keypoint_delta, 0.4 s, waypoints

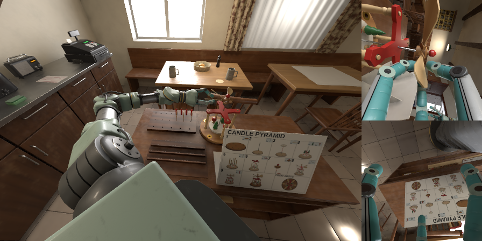R 417 276 19, 0 100 0, -67 0 74, 142, tips 0 -82 147, 71 41 147, -71 41 147. L 169 389 562, 98 16 8, 7 -77 63, 20, tips 0 18 147, 16 -9 147, -15 -9 147. Base. Head 48 44. Camera 668, 0 70 71, 100 0 0

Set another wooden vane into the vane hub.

R500500500500500501500500501 L521471582496557443464565454t500500500i501500500m500500500 B500500500
